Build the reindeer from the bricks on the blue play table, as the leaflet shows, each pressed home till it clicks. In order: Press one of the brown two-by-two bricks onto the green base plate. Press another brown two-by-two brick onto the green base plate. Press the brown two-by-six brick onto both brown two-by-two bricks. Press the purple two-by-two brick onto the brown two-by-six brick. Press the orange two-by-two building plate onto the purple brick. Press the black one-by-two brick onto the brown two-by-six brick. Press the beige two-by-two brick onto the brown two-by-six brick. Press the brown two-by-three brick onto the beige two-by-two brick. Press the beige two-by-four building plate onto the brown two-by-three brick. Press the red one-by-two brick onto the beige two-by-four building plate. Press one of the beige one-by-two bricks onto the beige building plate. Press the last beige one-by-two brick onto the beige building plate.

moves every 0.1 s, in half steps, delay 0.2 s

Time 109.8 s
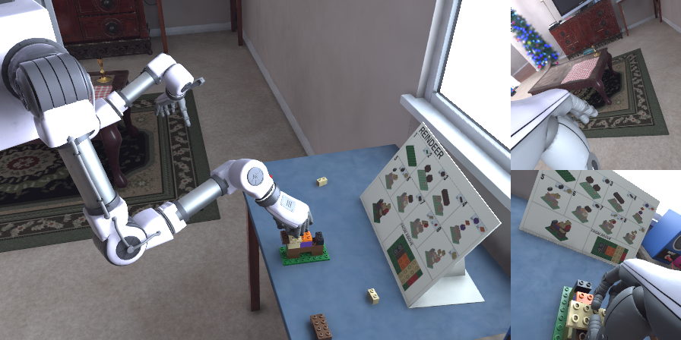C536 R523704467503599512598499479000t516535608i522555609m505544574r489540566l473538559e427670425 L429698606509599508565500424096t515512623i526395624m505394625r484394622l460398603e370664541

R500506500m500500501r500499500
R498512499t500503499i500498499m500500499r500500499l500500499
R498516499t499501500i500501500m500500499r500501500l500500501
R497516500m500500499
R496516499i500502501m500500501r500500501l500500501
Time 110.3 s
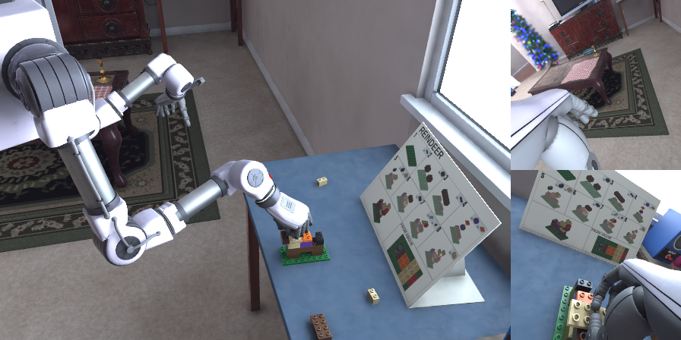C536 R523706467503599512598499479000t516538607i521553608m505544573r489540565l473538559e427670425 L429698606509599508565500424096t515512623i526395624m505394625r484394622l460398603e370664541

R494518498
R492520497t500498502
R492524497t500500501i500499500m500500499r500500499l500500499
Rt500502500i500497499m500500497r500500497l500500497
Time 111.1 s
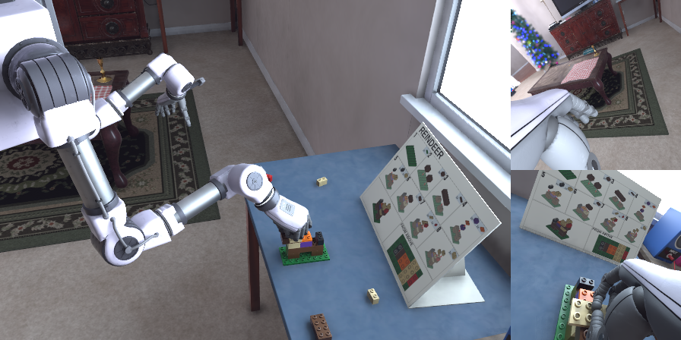C536 R523707467504599513598498479000t517540605i521552607m505544571r489540563l473538557e426670425 L430698606510599508565500424096t515512623i526395624m505394625r484394622l460398603e370664541

Rm500500497r500500497l500500498
Ri500500501l500500498
R495506496t499498503i500502502m500500499r500501500l500500499
R500492497t499493503i501507502m500500504r500500504l500500503
R501478498t499490503i501510502m500500506r500499506l500500505
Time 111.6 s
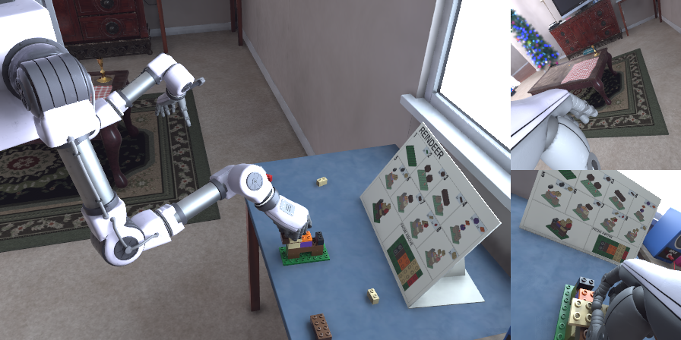C536 R523707467504599513598499479000t517540605i521552607m505544568r489540559l473538555e426670425 L430698606510599508565500424096t515512623i526395624m505394625r484394622l460398603e370665541

R503468500m500500506r500499505
R502470501r500500503
R500478500
R500490500
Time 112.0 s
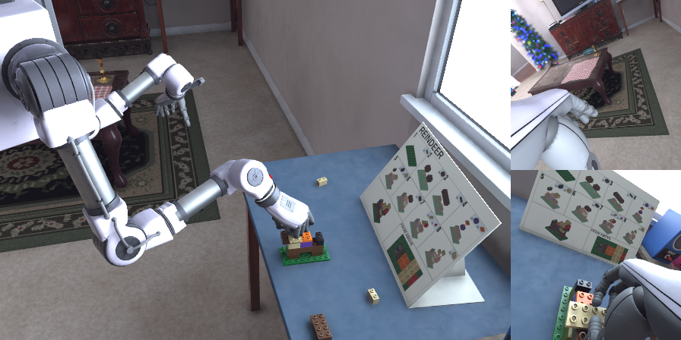C536 R523702467503599512598499479006t516531608i522562609m505543574r489539565l473538559e428669425 L429698606509599508565500424096t515512623i526395624m505394625r484394622l460398603e370665541

hold
R500500500
hold
Ri500500501
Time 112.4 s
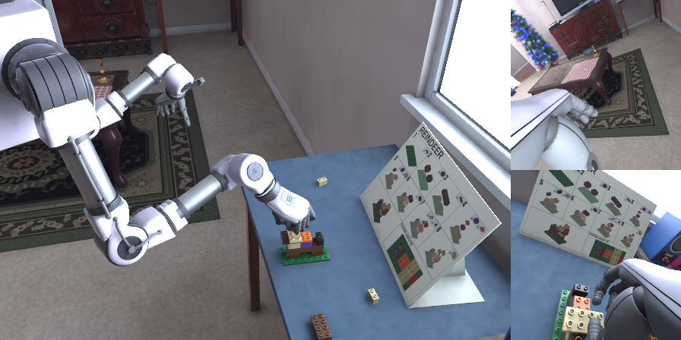C536 R523700467503599512598499479008t515530608i522562609m505544574r489540566l473538559e428669425 L429698606509599508565500424096t515512623i526395624m505394625r484394622l460398603e370664541

Rt500497504i500505506
Rt499486513i501517515
Rt500474516i503533515
Rt500467512i503533509
Rt500470503i502525501
hold
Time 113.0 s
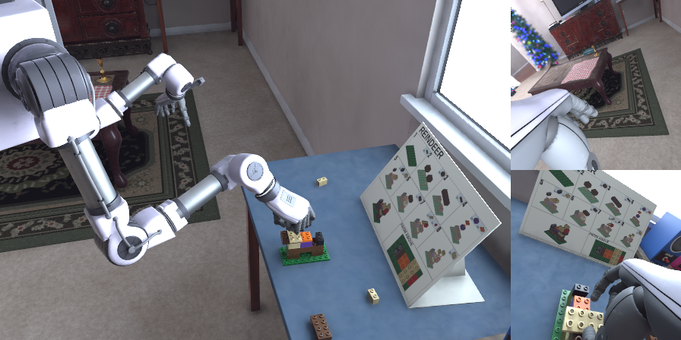C536 R523700467503599512598499479039t515512623i524587626m505544574r489540566l473538559e428669425 L429698606509599508565500424096t515512623i526395624m505394625r484394622l460398603e370664541

hold
hold
hold
R504498508506506499500t501501500i500499500
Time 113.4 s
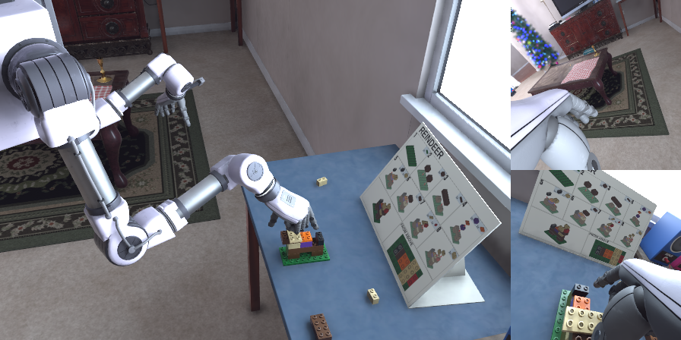C536 R523700467503599512598499479070t515488623i526603625m505544574r489540566l473538559e428669425 L429698606509599508565500424096t515512623i526395624m505394625r484394622l460398603e370664541

R509496514508512499500t500505501i499495500
R517494525513518499500t500508501i499492500
R519494531516522499500t500510501i499493499
R520496534517524497500t500510500
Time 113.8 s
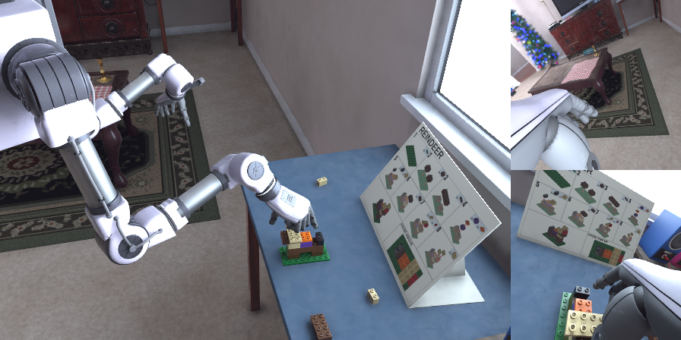C536 R524700469504599516596500473064t515491624i525597627m505544574r489540566l473538559e429669428 L429698606509599508565500424096t515512623i526395624m505394625r484394622l460398603e370664541

R518502530515524496500t500511500i500495499
R513508522511518495500t500505500
R508512513507510498500t500505500i500495500
Rt500504500i500496500
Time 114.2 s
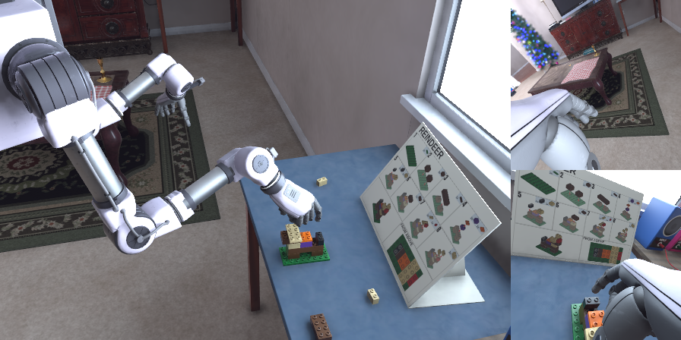C536 R529699476510596526590502457048t515504624i524590626m505544574r489540566l473538559e431669436 L429698606509599508565500424096t515512623i526395624m505394625r484394622l460398603e370664541

R500504500t500508500i499493500m500500497r500500497l500500498
R500500500t500501500i500499500m500500501r500501500l500500501
Rm500500501r500500501l500500501
Rr500500502l500500501 B501501500
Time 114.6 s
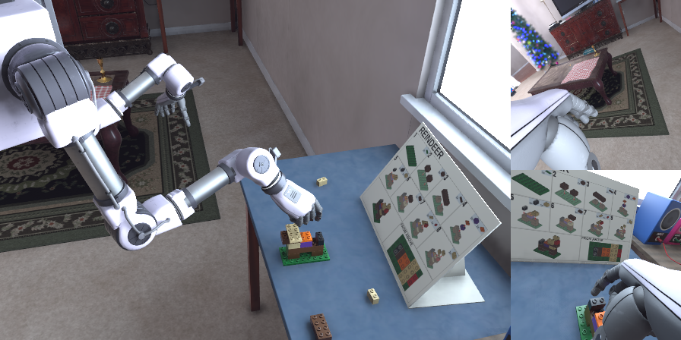C536 R529701478511595528589503455039t515510624i524584626m505544573r489540565l473538559e431669436 L429698606509599508565500424096t515512623i526395624m505394625r484394622l460398603e370664541

B502507500
B503518500
B505530500
B507542500
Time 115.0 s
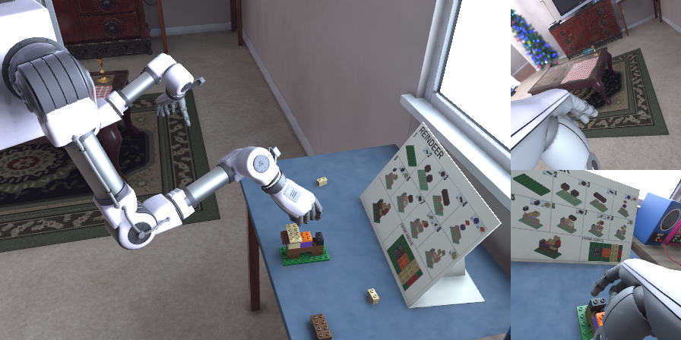C536 R528700480511595528589502455042t515508624i524585626m505544575r489540566l473538560e429669439 L428698608510599508565500424096t515512623i526395624m505394625r484394622l460398603e369664544

B509552500
B510559500
B511562500
B511563500
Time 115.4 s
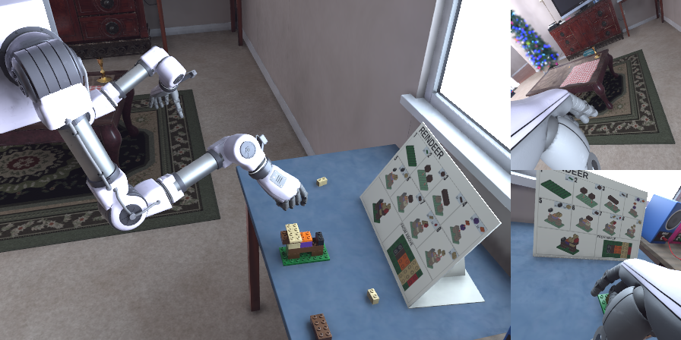C536 R518700499511595528589503455042t515508624i524585626m505544575r489540566l473538560e419669458 L418698627509599508566500424096t515512623i526395624m505394625r484394622l460398603e359664562

B511561500
B510557500
B509551500
B507542500
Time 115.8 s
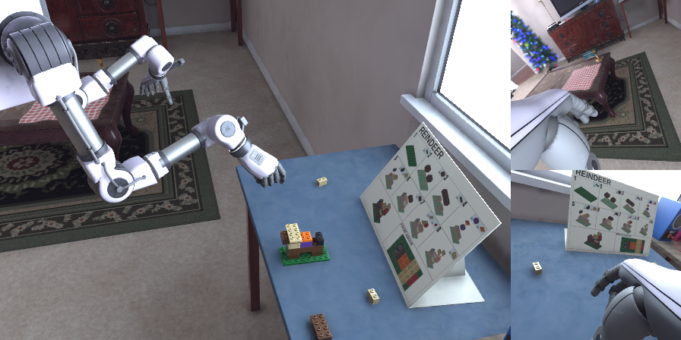C536 R503701525511595528589503455042t515507624i524585626m505544575r489540566l473538560e406669481 L403698654509599508565500424096t515512623i526395624m505394625r484394622l460398603e346664586

B506531500
B503518500
hold
hold
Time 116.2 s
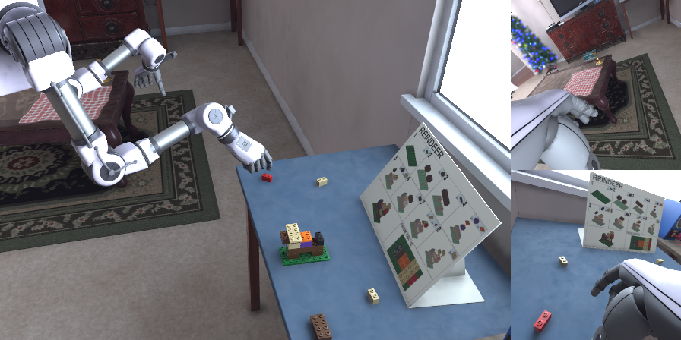C536 R498701536511595528589503455042t515507624i524585626m505544575r489540566l473538560e399669494 L398697664509599508565500424096t515512623i526395624m505394625r484394622l460398603e339664599

hold
hold
hold
hold
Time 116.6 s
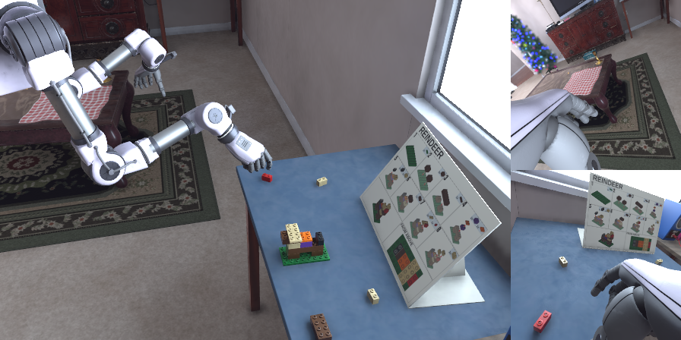C536 R498700535511595528589503455042t515507624i524585626m505544575r489540566l473538560e399669494 L398698663509599508565500424096t515512623i526395624m505394625r484394622l460398603e339664598

hold
hold
hold
R505516516507506498500
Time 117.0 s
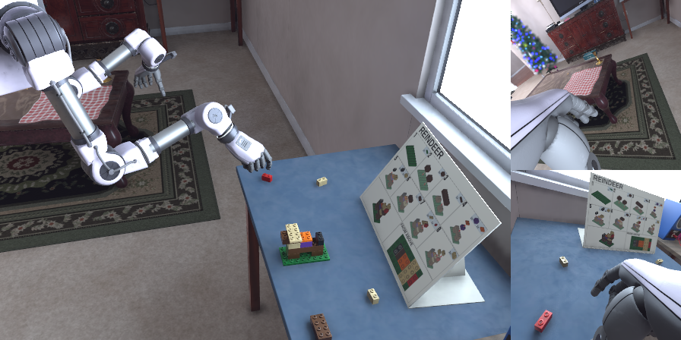C536 R498701535511595528589503455042t515507624i524585626m505544575r489540566l473538560e399669494 L398698663509599508565500424096t515512623i526395624m505394625r484394622l460398603e339664598

R511532533512514497500
R513546547518520493500
R515552553519522491500
R511546545516518492500
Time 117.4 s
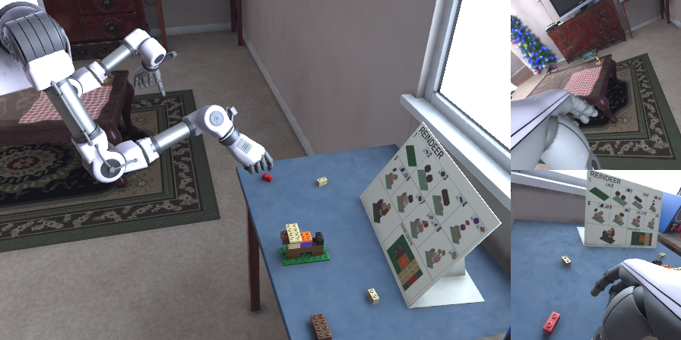C536 R500706542516593534585504447042t515507624i524585626m505544575r489540566l473538560e399669499 L398698663509599508565500424096t515512623i526395624m505394625r484394622l460398603e339664598

R508530530512514494500
R504516515
hold
hold
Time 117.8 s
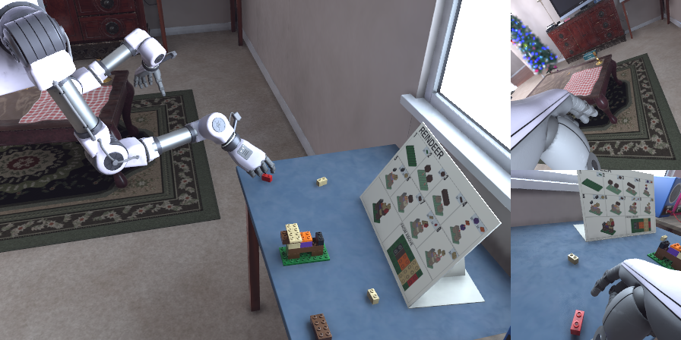C536 R502714549524588540579506439042t515507624i524585626m505544575r489540566l473538560e399668505 L398698664509599508565500424096t515512623i526395624m505394625r484394622l460398603e339664598

hold
R508506506t500501500i500498500
R518512513t500505500i500495500
R522522514
R517532510i500495500
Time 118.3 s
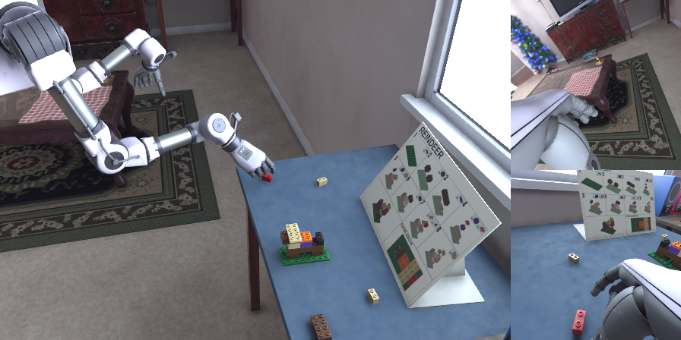C536 R503714550524588540579506439041t515508624i524585626m505544575r489540566l473538560e401668507 L398698663509599508565500424096t515512623i526395624m505394625r484394622l460398603e339664599

R508534506t500503500i500495500
R503530502i500495500
R500522500t500502500i500495500
R500514500t500503500i500495500
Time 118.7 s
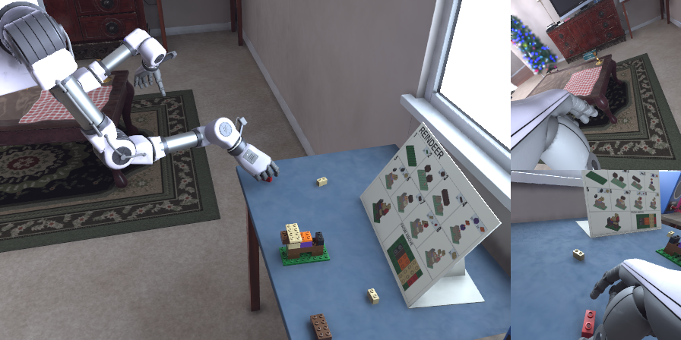C536 R506721552524589540579506439033t515513624i523578626m505544575r489540566l473538560e404666509 L398698663509599508565500424096t515512623i526395624m505394625r484394622l460398603e339664599

R500508500t500504500i500495500
Rt500504500i500495500
Rt500504500i500495500
Rt500504500i500495500
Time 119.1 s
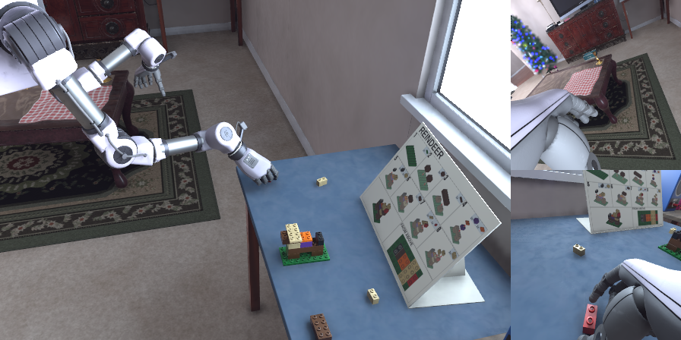C536 R506724552524588540579506439027t515516624i523572626m505544575r489540566l473538560e404666509 L398698663509599508565500424096t515512623i526395624m505394625r484394622l460398603e339664599

Rt500504500i500495500
Rt500504500i500495500
Rt500504500i500495500
Rt500501500i500499500
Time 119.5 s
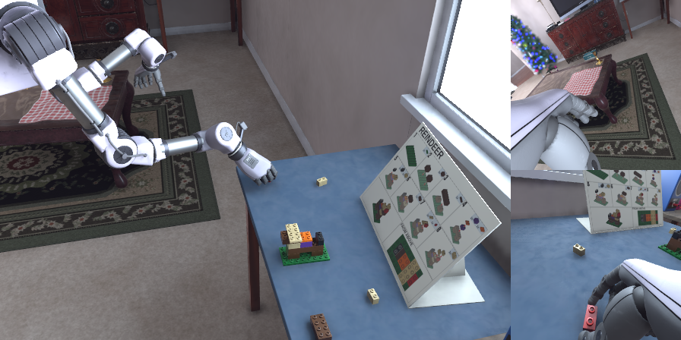C536 R506723552524588540579506439020t515521624i522566626m505544575r489540566l473538560e404666509 L398698663509599508565500424096t515512623i526395624m505394625r484394622l460398603e339664599

R500492500t500508498i499492497m500500499r500500499l500500499
R500484497t501518496i498483494m500500497r500500497l500500497
R501478488500504500500t502525493i498477490
R502476474500508500500i498478491m500500497r500500497
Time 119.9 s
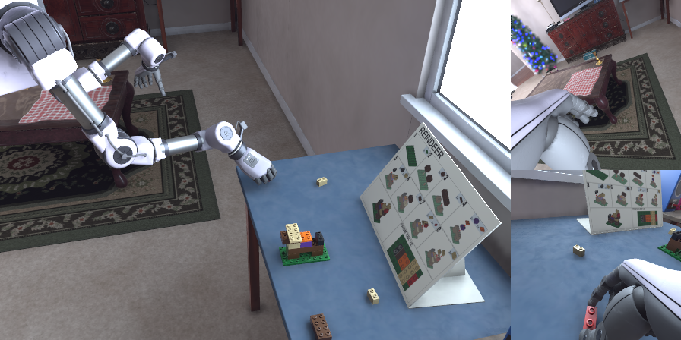C536 R506721552524588540579506439016t514523624i522563625m505544573r489540564l473538558e404666509 L398698664509599508565500424096t515512623i526395624m505394625r484394622l460398603e339664599

R503472448500516500500t504524493i498477491m500500497r500500497l500500498
R507470423500526500500t505524493m500500497l500500498
R508464402502532501500t506524493m500500497r500500497l500500498
R509460390502536501500m500500497r500500497l500500498
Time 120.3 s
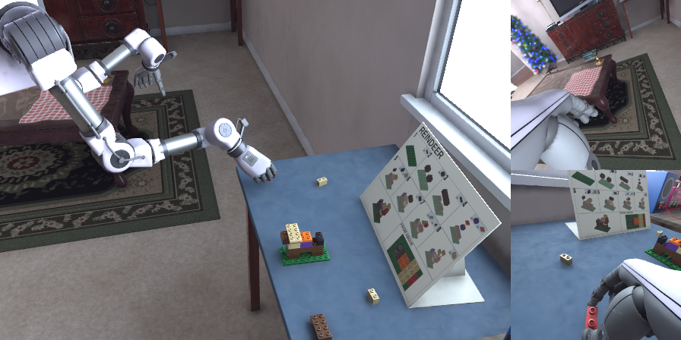C536 R507716541529588537571506430015t512524624i522563625m505544570r489540561l473538556e403668503 L398698664509599508565500424096t515512623i526395624m505394625r484394622l460398603e339664599

R510458385500538500500
R511460384499538502500m500500497r500501497l500501498
R511462387499538502500
R512462382500540500500t506524493m500500497l500501498
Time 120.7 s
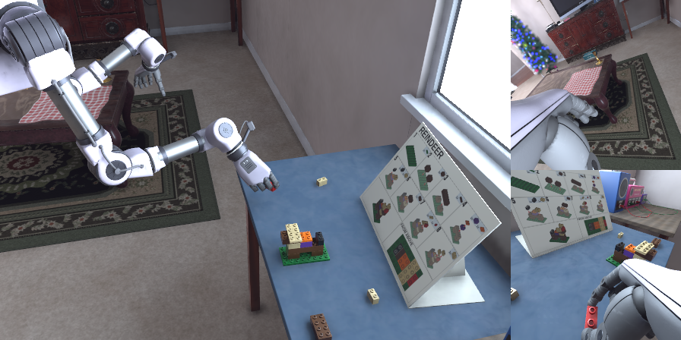C536 R510707517537588529550507414015t513524624i522563625m505544566r489540558l473538553e406668488 L398698663509599508565500424096t515512623i526395624m505394625r484394622l460398603e339664599

R511466384500538500500m500501498r500501499
R509468383499538502500
R510472381499540502500m500501499r500502499l500501499
R511476384500540500500
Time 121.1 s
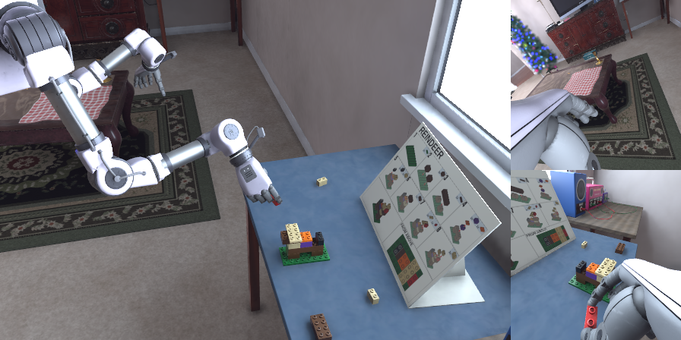C536 R512699488544588516520507402016t514524624i522563625m505545563r488542556l473539552e412663471 L398698663509599508565500424096t515512623i526395624m505394625r484394622l460398603e339664599

R510490398500534500500
R509504420499526502500
R504518451500516503500
R500524483500508500500
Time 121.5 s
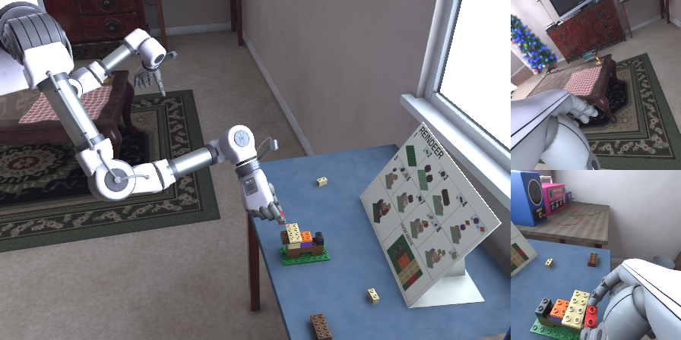C536 R514697469547588506499508400016t514524624i522563625m505545563r488543556l472540551e417656458 L398698663510599508565500424096t515512623i526395624m505394625r484394622l460398603e339664599

R500518497
hold
hold
hold
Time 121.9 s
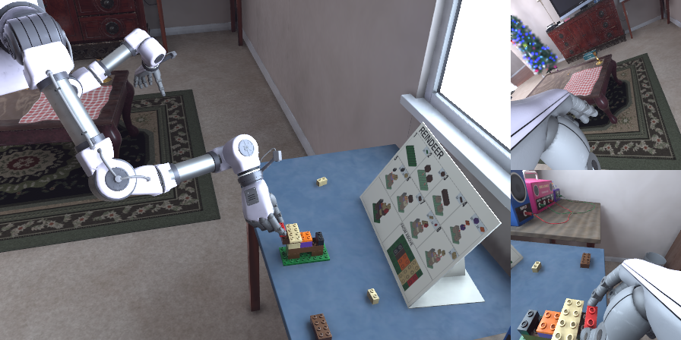C536 R515701466547588505495508400016t514524624i522563625m505545563r488543556l472540551e418656459 L398698664509599508565500424096t515512623i526395624m505394625r484394622l460398603e339664599

R503502502484502498500
R507506508474506495500
R506506512478504496500
R502504507487502498500
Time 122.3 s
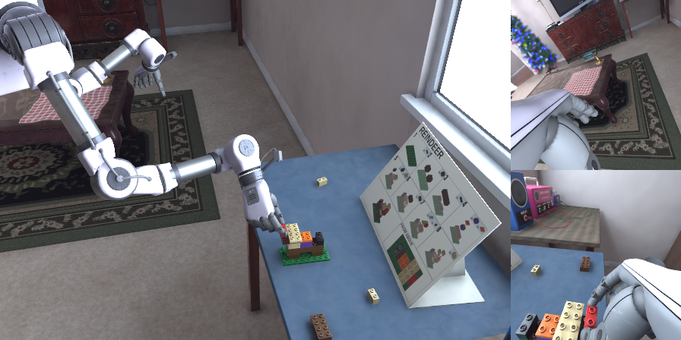C536 R515701466548588495493498400016t514524624i522563625m505545563r488543556l472540551e418658465 L398698663509599508565500424096t515512623i526395624m505394625r484394622l460398603e339664598

R504502498
R506502499
R503502500499500502500
R501500498
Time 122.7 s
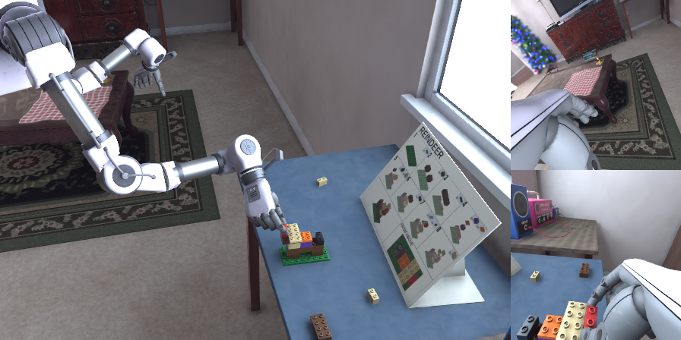C536 R516702467549587490492492401016t514524624i522563625m505545563r488543556l472540551e418659469 L398698663509599508565500424096t515512623i526395624m505394625r484394622l460398603e339664598

R501500496
R502502494
R500502493506500502500
R499502494513500502500
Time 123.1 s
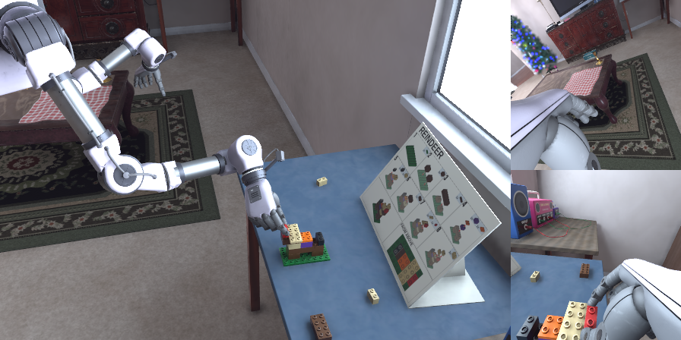C536 R517702466548587489493492401016t514524624i522563625m505545563r488543556l472540551e419659469 L398698663509599508565500424096t515512623i526395624m505394625r484394622l460398603e339664599

R501502496516500502500
R501504496514500501500
R498506499509500502500t506524493i498476490l500501500
R497510500
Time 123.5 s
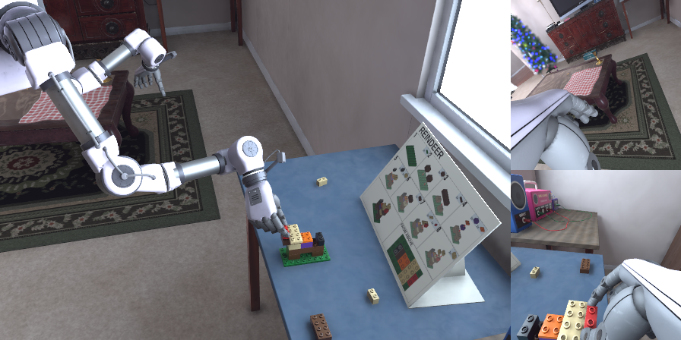C536 R517702465547588499493503400016t514524624i522563625m505545563r488543556l472540551e419657464 L398698663509599508565500424096t515512623i526395624m505394625r484394622l460398603e339664599

R495512504
R495514504
R496514505
R496516505
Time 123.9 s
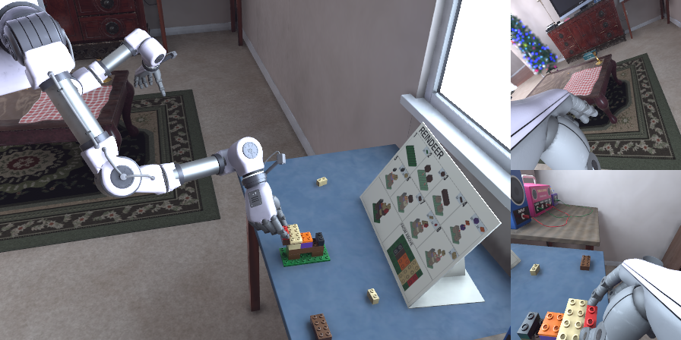C536 R516703466547588499493503400016t516524624i522563625m505545563r488543556l472541551e419657464 L398698663509599508565500424096t515512623i526395624m505394625r484394622l460398603e339664599

R495518504
hold
hold
R499508502500500503500t502512498i499487496
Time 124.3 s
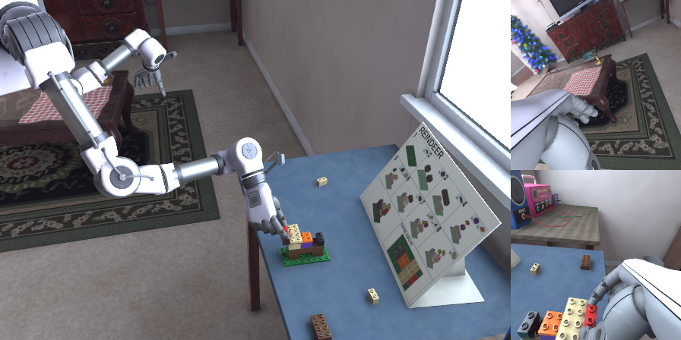C536 R516703466547588500493503400015t516524624i522564626m505545563r488543556l472541551e418657464 L398698663510599508565500424096t515512623i526395624m505394625r484394622l460398603e339664598

R502502501500498503500t499500500i500499500
R502498501t500499500i500501500
R502496501500498500500
R502488501500498500500t501500500i500500499
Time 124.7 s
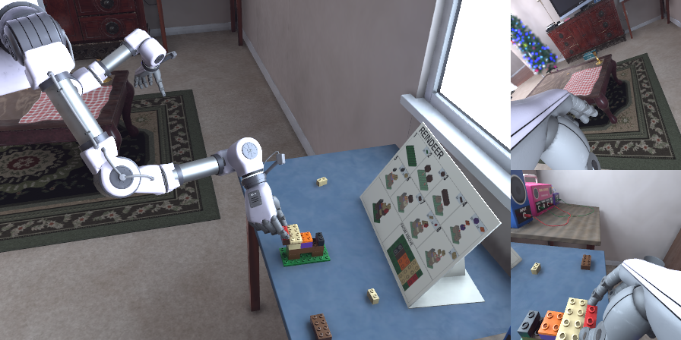C536 R516703466547589501494504400018t516522624i522566626m505545563r488543556l472541551e419657463 L398698663509599508566500424096t515512623i526395624m505394625r484394622l460398603e339665599

R500478500t501499500i500501500
R500468500500498500500t501496500i501505500m500500501
R500464503500496500500t500491500i501511500m500499505r500498504l500498504
R500470507500484500500t499492500m500498507r500499505l500499504
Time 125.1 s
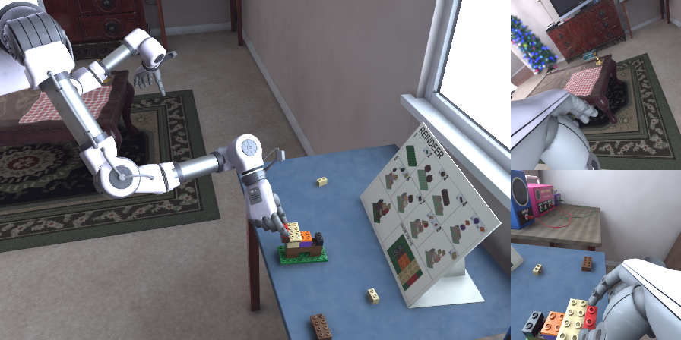C536 R517697466547588501496504400022t517520624i522569626m505545563r488543556l472541551e419656461 L398698664509599508565500424096t515512623i526395624m505394625r484394622l460398603e339664599

R498474513500472500500t499496500m500498508r500499505l500499504
R495480516500462500500t499500500m500500506r500499506l500499504
R497484518501456498500l500499504
R499488519501460498500m500501502r500499504l500499504
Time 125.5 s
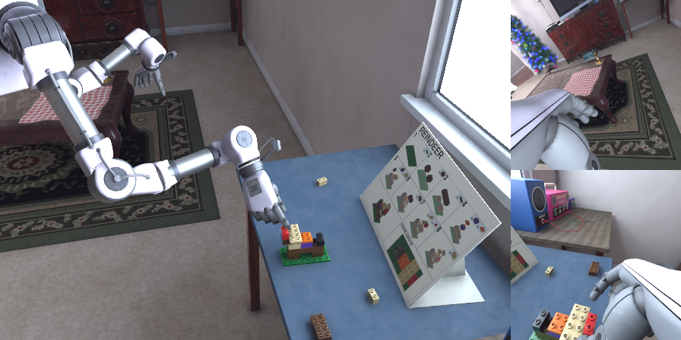C536 R516692469545588512518504402031t516514624i523578626m505543572r489541563l473539556e417653453 L398698663509599508565500424096t515512623i526395624m505394625r484394622l460398603e339664599

R498492516503468500500r500499502l500499502
R499496512503476500500m500500501
R498498506500484500500
R499498504500492500500
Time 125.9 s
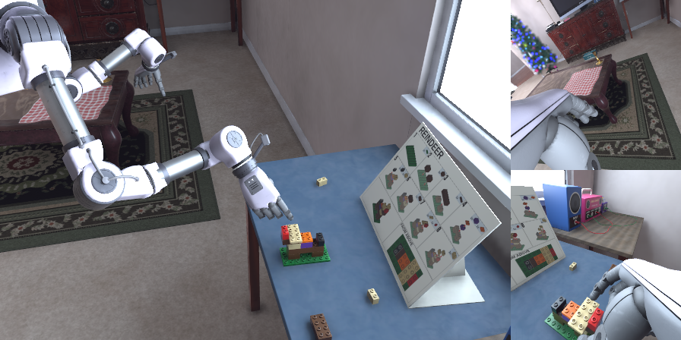C536 R516691472542588522538505407031t515515624i523578626m505544574r489540566l473538559e415648443 L398698664509599508565500424096t515512623i526395624m505394625r484394622l460398603e339664599

hold
hold
hold
hold
hold
